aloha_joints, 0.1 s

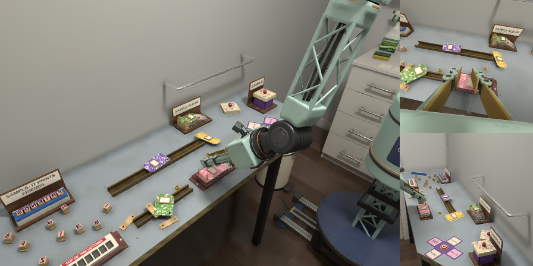R joints 19 53 111 81 -43 -19, 730 -477 93, 6 -73 -68, -100 -6 -3, 33. Torso joints 158. Camera 1249 4 726, -56 -58 -59, -72 69 1
[0.326, 0.924, 1.944, 1.422, -0.751, -0.333, 0.19, 0.158]

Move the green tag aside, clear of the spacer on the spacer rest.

[0.352, 0.913, 1.925, 1.296, -0.649, -0.356, 0.21, 0.158]
